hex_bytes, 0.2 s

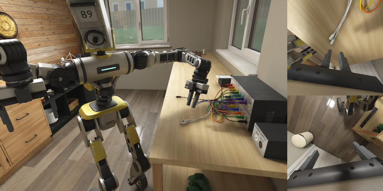R -356 247 443, 0 100 0, 83 0 56, 110. L 223 390 776, -28 94 -18, 52 -1 -86, 24. Base. Camera 507, -2 38 92, 100 6 0

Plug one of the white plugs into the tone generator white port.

8008008008008008000007A87958D48B97F6A11C78800800800
